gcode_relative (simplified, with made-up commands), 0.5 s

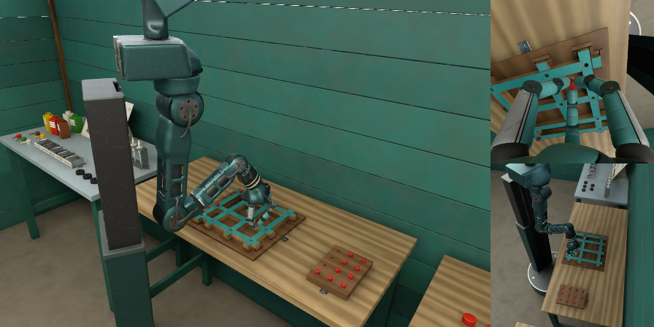R 334 14 91, 1 -1 -100, -95 31 -1, 10, tips 0 -13 151, 11 6 151, -12 7 151. Base. Camera -144 -969 836, 36 83 -43, 92 -39 2

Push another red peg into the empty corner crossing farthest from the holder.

G91 G1 X-69.2 Y99.1 Z-0.2 A0.1 B0.2 C11.5 S0.0
